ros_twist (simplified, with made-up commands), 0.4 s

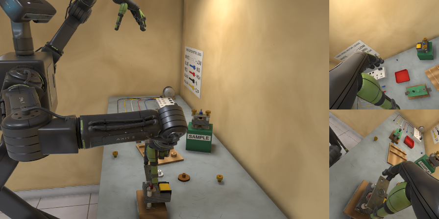R 392 -438 131, -6 5 -100, 9 100 4, 81, tips 14 -5 125, 23 96 127, 6 86 125, -10 43 56, -22 42 51. L 424 56 515, 0 0 -100, -99 -14 0, 96, tips 15 12 123, 21 -106 124, 4 -106 125, -13 -107 122, -28 -104 102. Base. Camera 234 -1060 530, 28 91 -32, 96 -29 2

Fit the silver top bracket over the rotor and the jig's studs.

right_twist: {linear: {x: -0.002, y: -0.001, z: -0.015}, angular: {x: -0.02, y: 0.02, z: 0.00}}
right_gripper: {position: 0.066}
right_thumb: {thumb_x: 0.000, thumb_y: 0.000, thumb_z: 0.000}
right_index: {index_x: 0.000, index_y: 0.000, index_z: 0.000}
right_middle: {middle_x: 0.000, middle_y: 0.000, middle_z: 0.000}
right_ring: {ring_x: 0.000, ring_y: 0.000, ring_z: 0.000}
right_little: {little_x: 0.000, little_y: 0.000, little_z: 0.000}
left_twist: {linear: {x: 0.000, y: 0.000, z: 0.000}, angular: {x: 0.00, y: 0.00, z: 0.00}}
left_gripper: {position: 0.096}
left_thumb: {thumb_x: 0.000, thumb_y: 0.000, thumb_z: 0.000}
left_index: {index_x: 0.000, index_y: 0.000, index_z: 0.000}
left_middle: {middle_x: 0.000, middle_y: 0.000, middle_z: 0.000}
left_ring: {ring_x: 0.000, ring_y: 0.000, ring_z: 0.000}
left_little: {little_x: 0.000, little_y: 0.000, little_z: 0.000}
cmd_vel: {linear: {x: 0.000, y: 0.000}, angular: {z: 0.000}}
